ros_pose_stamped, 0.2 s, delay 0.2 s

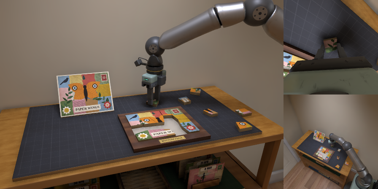R 618 -304 33, -1 0 -100, -80 -60 0, 40. Base. Camera 942 545 449, -28 -87 -40, -95 30 1
pose: {position: {x: 0.6184, y: -0.3039, z: 0.0326}, orientation: {x: -0.893, y: 0.450, z: 0.004, w: 0.000}}
gripper: {position: 0.0401}
base: {forward: 0.0000, left: 0.0000, turn_left: 0.000}

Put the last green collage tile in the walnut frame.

pose: {position: {x: 0.6217, y: -0.2987, z: 0.0575}, orientation: {x: -0.889, y: 0.458, z: 0.003, w: 0.000}}
gripper: {position: 0.0374}
